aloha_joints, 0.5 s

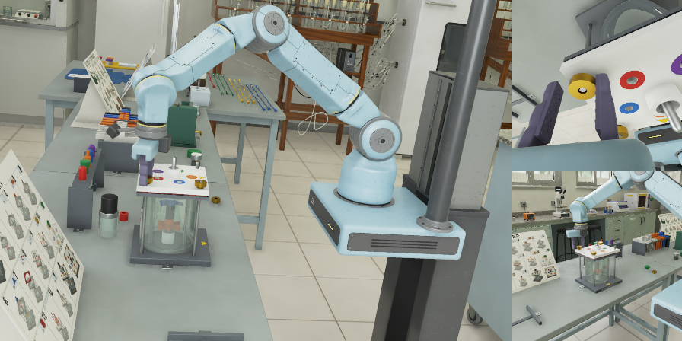R joints 2 50 32 79 -47 69 -150, 642 165 985, 0 0 -100, -24 -97 0, 38. Torso joints 566. Base. Camera 664 1474 1421, -19 -94 -29, -98 16 12
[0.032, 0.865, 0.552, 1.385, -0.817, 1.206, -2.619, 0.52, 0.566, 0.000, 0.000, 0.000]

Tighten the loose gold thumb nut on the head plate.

[0.029, 0.871, 0.553, 1.377, -0.819, 1.213, -2.632, 0.24, 0.566, 0.000, 0.000, 0.000]
